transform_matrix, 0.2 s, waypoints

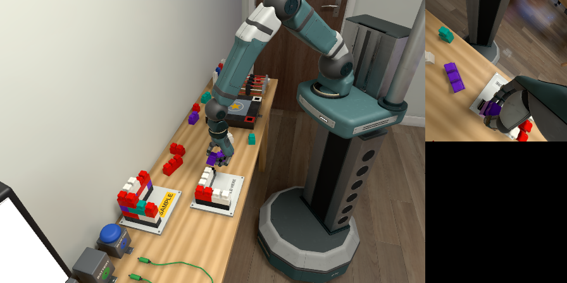R 532 -11 123, 43 -40 -81, -61 53 -59, 27, tips 15 25 124, 21 65 125, 4 68 125. Base. Camera 765 744 845, -23 -74 -63, -94 34 -6
matrix: -0.669 -0.605 0.432 0.532 -0.743 0.533 -0.403 -0.011 0.014 -0.591 -0.807 0.123; gripper: 0.027; thumb: 0.015 0.025 0.124; index: 0.021 0.065 0.125; middle: 0.004 0.068 0.125
base: 0.000 0.000 0.000

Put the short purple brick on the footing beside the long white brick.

matrix: -0.692 -0.578 0.432 0.532 -0.722 0.553 -0.416 -0.011 0.001 -0.599 -0.801 0.101; gripper: 0.012; thumb: 0.016 0.041 0.120; index: 0.020 0.055 0.122; middle: 0.004 0.063 0.123
